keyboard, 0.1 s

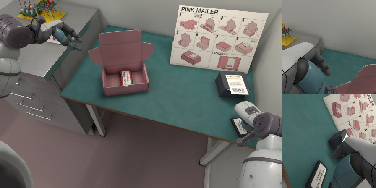R 433 686 338, 40 91 8, -17 -1 99, 84, tips 21 -13 152, 21 128 153, 9 55 93. L -276 513 631, 62 78 10, 16 0 -99, 17, tips 22 -32 153, 23 -84 155, 9 -54 93. Base. Camera 740, 0 82 58, 100 0 0

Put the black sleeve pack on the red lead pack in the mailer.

R> f6 s1 x10 thumb 0 3 0 index 0 -4 0 L> x1
